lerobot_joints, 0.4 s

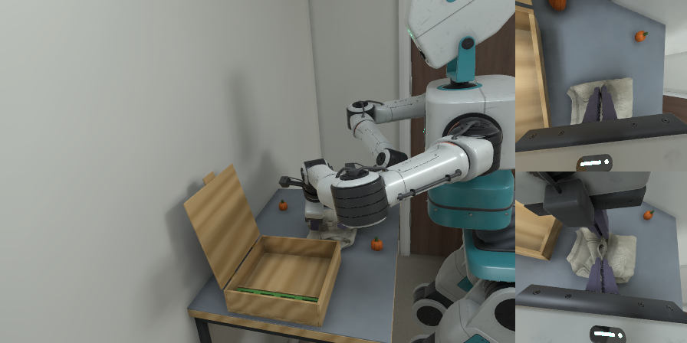R joints 88 -17 -101 100 -120 104 107, 365 102 51, 56 -14 -82, 10 -97 24, 4. L joints 89 56 -101 118 -94 49 73, 447 115 46, 21 -46 -86, 14 -86 50, 6. Torso joints 305. Base. Camera 125 1075 609, 43 -84 -34, -90 -40 -14
{"right_j1.pos": 88.3, "right_j2.pos": -17.0, "right_j3.pos": -101.4, "right_j4.pos": 100.4, "right_j5.pos": -119.8, "right_j6.pos": 103.6, "right_j7.pos": 107.2, "right_grip.pos": 3, "left_j1.pos": 89.3, "left_j2.pos": 56.2, "left_j3.pos": -101.2, "left_j4.pos": 118.3, "left_j5.pos": -94.1, "left_j6.pos": 49.2, "left_j7.pos": 73.0, "left_grip.pos": 4, "t1.pos": 305.5, "forward.pos": 0.0, "left.pos": 0.0, "turn_left.pos": 0.0}

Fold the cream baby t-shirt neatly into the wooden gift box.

{"right_j1.pos": 88.2, "right_j2.pos": -17.6, "right_j3.pos": -101.4, "right_j4.pos": 99.6, "right_j5.pos": -119.8, "right_j6.pos": 103.6, "right_j7.pos": 107.1, "right_grip.pos": 15, "left_j1.pos": 89.3, "left_j2.pos": 56.8, "left_j3.pos": -101.2, "left_j4.pos": 118.3, "left_j5.pos": -93.8, "left_j6.pos": 49.2, "left_j7.pos": 72.3, "left_grip.pos": 8, "t1.pos": 305.5, "forward.pos": 0.0, "left.pos": 0.0, "turn_left.pos": 0.0}
